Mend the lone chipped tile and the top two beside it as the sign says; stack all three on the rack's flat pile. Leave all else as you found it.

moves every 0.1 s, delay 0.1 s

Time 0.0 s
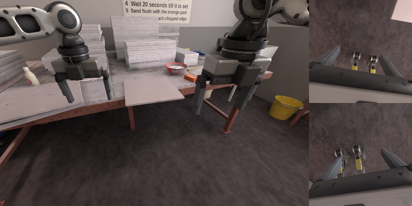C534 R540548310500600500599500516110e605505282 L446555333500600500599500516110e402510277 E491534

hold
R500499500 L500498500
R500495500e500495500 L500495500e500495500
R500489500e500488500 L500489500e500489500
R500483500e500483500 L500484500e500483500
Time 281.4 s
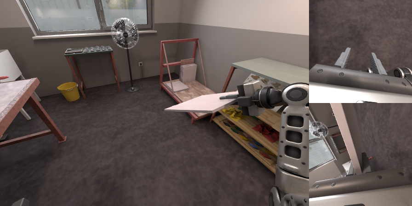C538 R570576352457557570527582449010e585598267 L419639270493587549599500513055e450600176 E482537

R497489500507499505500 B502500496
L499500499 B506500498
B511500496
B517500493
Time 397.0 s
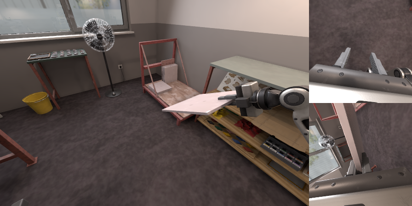C538 R569576352457555571528583452010e609582250 L419639270493587549599500514055e451600171 E482537

B577499480
B577498479
B577498479
B576499480
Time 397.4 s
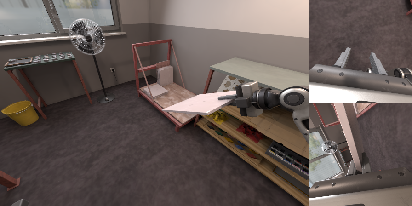C538 R569576352456556571528583452010e609582250 L419639270493587549599500514055e451600171 E482537

B576499480
B575499480
B574498480
B573498481
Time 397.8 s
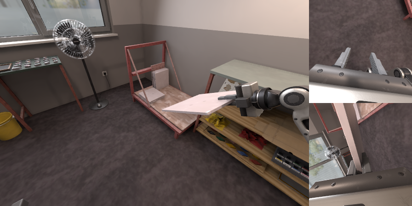C538 R569576352456555571529583452010e609582250 L419639270493587549599500514055e451600172 E482537

B572499481
R498488501 B570499482
B569499482
B567499482
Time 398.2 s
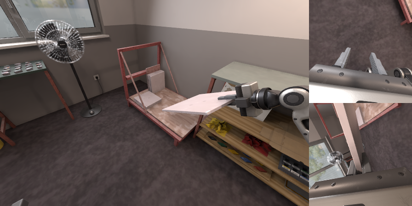C538 R569576352457556571529583452010e609582250 L419639270493587549599500514055e451600172 E482537

B565499482
B563499483
B561499484
B559499485
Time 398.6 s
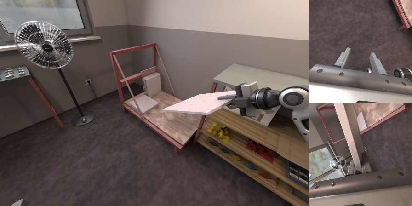C538 R569576352457555571528583452010e609582250 L419639270493587549599500514055e451600172 E482537

B556499485
B553500486
B551500487
B548499488
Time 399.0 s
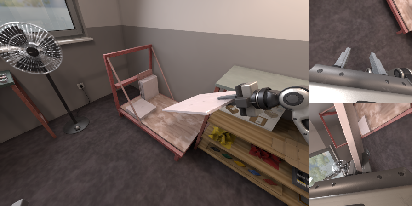C538 R569576352457556571528583452010e609582251 L419639270493587549599500514055e451600173 E482537

B545499488
B542500489
B538500489
B535500490
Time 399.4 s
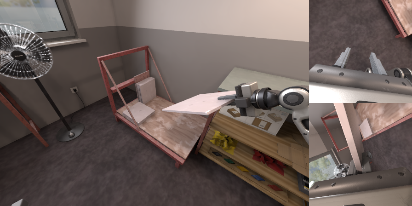C538 R569576352457556571528583452010e609582251 L419639270493587549599500514055e451600174 E482537

B532499492
B529500493
B525500493
B521500494
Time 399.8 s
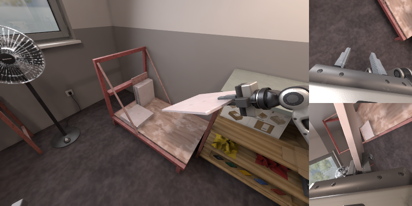C538 R569576352457556571528583452010e608582252 L419639270493587549599500514055e450600174 E482537

B518500495
B514500497
B510500497
B507500498
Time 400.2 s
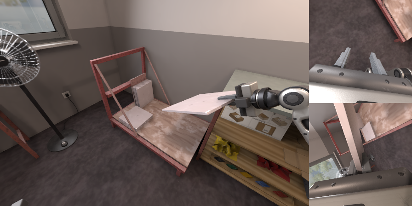C538 R569576352457556571528583452010e608582252 L419639270493587549599500514055e450600175 E482537

hold
B506500503
B517500508
B531500514
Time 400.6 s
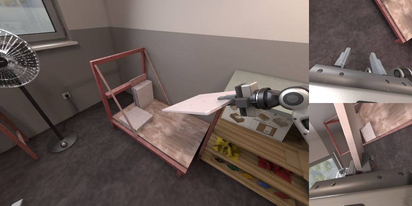C538 R569576352457556571528583452010e608583252 L419639270492587549599501514055e450600176 E482537

B544501519
R498489502509500505500 B554501524
R497488502 B560501526
B561501527
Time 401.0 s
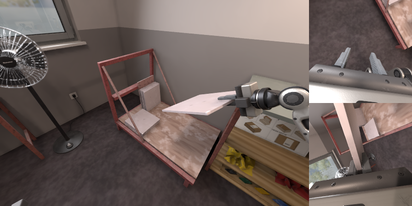C538 R569576352457556571529583452010e609582249 L419639270492587549599500514055e450600173 E482537

L499500499 B559502526
R499486499 L499500498 B553502524
B545501520
R500487499510500504500 B533500515
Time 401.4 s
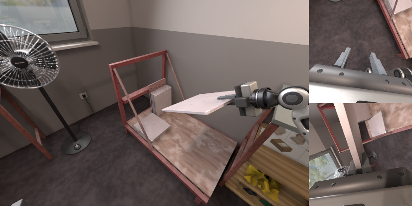C538 R569576352457556571529583452010e609582250 L419639269493587549599500514055e450600173 E482537

B519500509
R501487498
hold
L500499499
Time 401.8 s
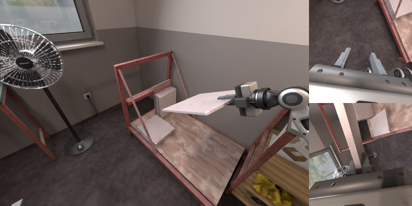C538 R569576352457556571530583453010e608582253 L419639269493587549599500514055e450600176 E482537

hold
hold
R499488500508500506500 L500500499
hold
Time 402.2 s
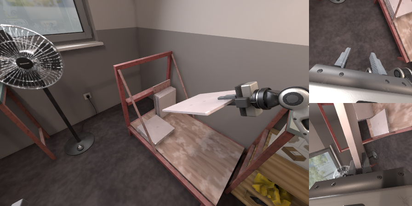C538 R569576352457556571530583453010e608582253 L419639270493587549599500514055e450600176 E482537

hold
hold
R500494497508500504500 B501500500
B507500500
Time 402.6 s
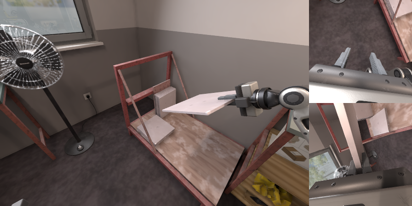C538 R569576352457556571529583452010e608582253 L419639270493587549599500514055e450600176 E482537

R499492498507500505500 B516500500
B527500500
B536500501
B545500501
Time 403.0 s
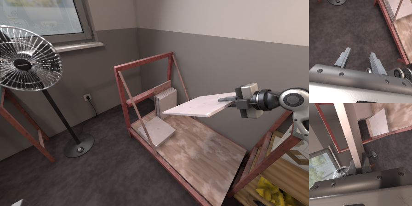C538 R569578351457557570530582451010e609582250 L419639270492587549599500514055e450600174 E482537

B552500500
B558500500
B563500501
B566500501
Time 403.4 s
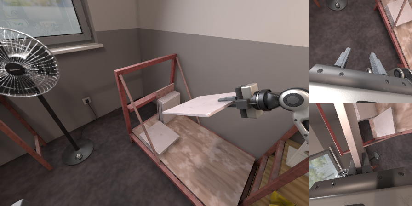C538 R569578351457557570530582451010e609582249 L419639270492587549599500514055e451600173 E482537

B568500500
B569500500
B568500501
B566500501
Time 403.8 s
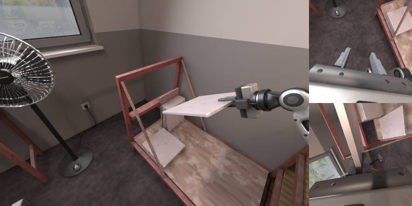C538 R569578351457557570530582451010e609582248 L419639270493587549599500514055e451600172 E482537

B562500501
B557500500
B551500500
B544500500
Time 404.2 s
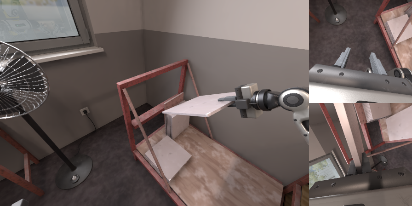C538 R569578351457557570530582451010e609582249 L419639270493587549599500514055e451600173 E482537

B536500501
B527500501
B517500500
hold
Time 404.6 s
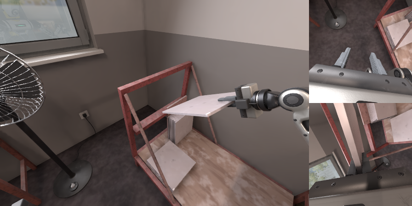C538 R569578351457557570530582451010e608582251 L419639269493587549599500514055e450600175 E482537

hold
hold
hold
hold
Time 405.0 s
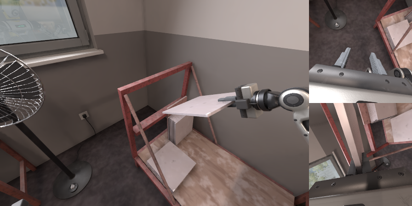C538 R569578351457557570530582451010e608582252 L419639270493587549599500514055e450600176 E482537

hold
hold
R500494497507500504500
R500497497e501502501 L500503499e500503500
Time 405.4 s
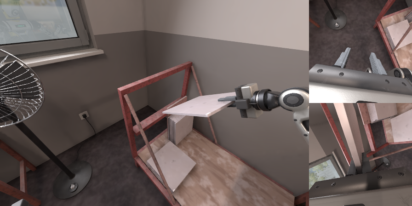C538 R569578351457557570530582451010e608582252 L419639270493587549599500514055e450600176 E482537

R500499498e499506502 L500507499e500506500
R499498500e497514504 L499511499e500510500
R499501500511501506500e493522503 L499514499e500513500
R499507499e493526503 L500518499e500517500
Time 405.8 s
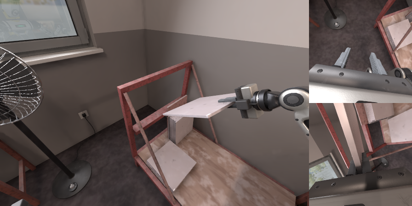C538 R569578351458559569531581450010e610579251 L419639270492587549599500514055e450599176 E482537

R499511500e493528504 L500520500e500520500
R499513500e493530504 L499524499e500522500
R499516500e492532503 L499527499e501522500
R499517499e492533502 L500528499e501522500
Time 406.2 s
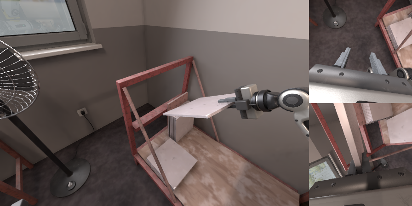C538 R569579351458559569531581450010e610579251 L419640270492587549599501514055e450599176 E482537

R499515499e492532502 L500526499e501522500
R499512499e493530504 L500524499e500522500
R499510500e494530504 L500523500e500522500
R499510500e493530504 L500522500e500522500
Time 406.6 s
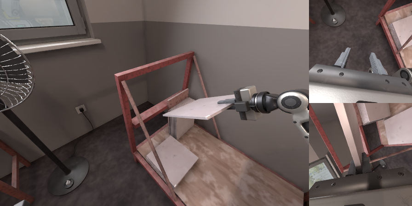C538 R569581350458559569531581449010e610580251 L419641270493587549599500514055e450599176 E482537

R499511500e494530504 L499521499e500522500
R499511500e494530504 L499522499e500522500
R499511500e493530504 L500523499e500522500
R499511499e493530504 L500523500e500522500
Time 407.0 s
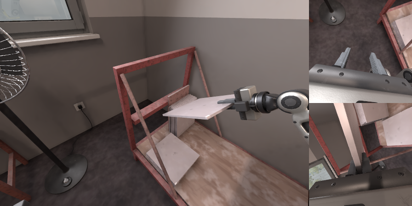C538 R569580351458559569530581450010e610579251 L419641270493587549599500514055e450599176 E482537

R500511499e493530504 L500522500e500522500
R500511500e493530504 L500522500e500522500
R499512500e493530504 L500523499e500522500
R499512500e493530504 L499523499e500522500
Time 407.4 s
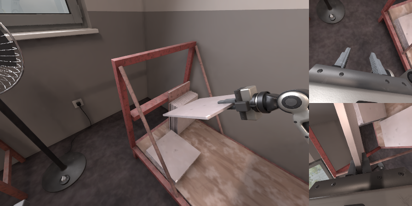C538 R569580351458559569530581450010e610580251 L419641270492587549599500514055e450599176 E482537

R499511500e493530504 L499523499e500522500
R499511500e494530505 L500522500e500522500
R499510500e494530504 L500522500e500522500
R499511500e493530504 L500523500e500522500
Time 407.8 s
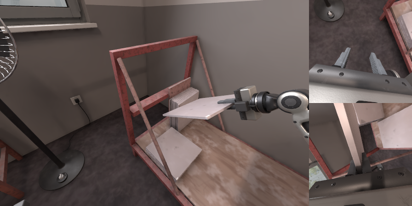C538 R569580351458559569530581449010e610580251 L419641270493587549599500514055e450599176 E482537

R499512500e493530504 L500524500e501522500
R500511500e493530504 L500522500e501522500
R499511500e493530504 L500522499e500522500
R499510500e494530504 L500522499e500522500
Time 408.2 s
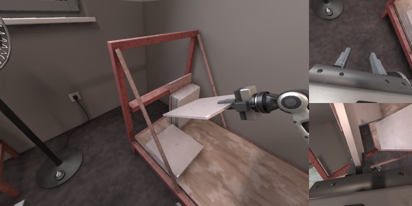C538 R569580351458559569530581449010e610580251 L419641270492587549599501514055e450599176 E482537

R499512500e493530504 L500523500e500522500
R500511500e493530504 L500523500e500522500
R500511500e493530504 L499522500e500522500
R499508500e494529505 L499520499e500522500
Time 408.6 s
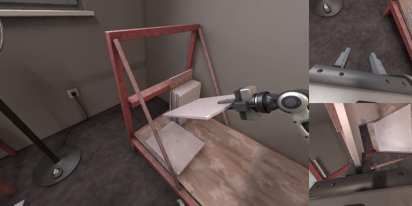C538 R569580351457559569530581449010e610580251 L419641270493587549599500514055e450599176 E482537

R499505500e495528507 L500516500e500522501
R499501500e495523506 L500513500e500517501
R499497501e492518504 L500509500
R499493501e492512504 L500505500e500503500
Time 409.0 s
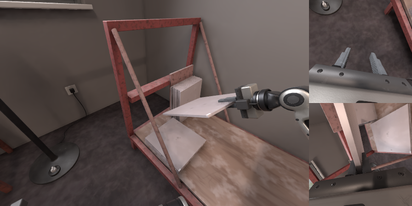C538 R569578350458559568531581449010e610579251 L419638270492587549599500514055e450599176 E482537

Re489509502 Le500497500
Re490507502
R500490500e491507502
Re493507502 Le501498500
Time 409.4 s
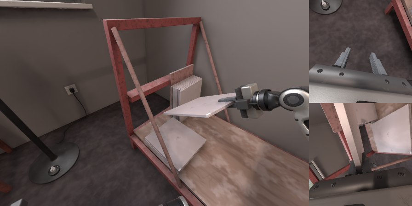C538 R569578351458559569530581450010e610580252 L419639270493587549599500514055e450600176 E482537

Re492506502 Le501496500
hold
hold
R491507509508496505500
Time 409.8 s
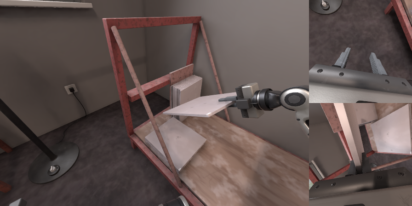C538 R569578350458558569530581450010e610580251 L419638270493587549599500514055e449600176 E482537

R483525517508492504500
R479536520507491504500
R480533520506492504500e496500519
R480530521507492505500e494501522
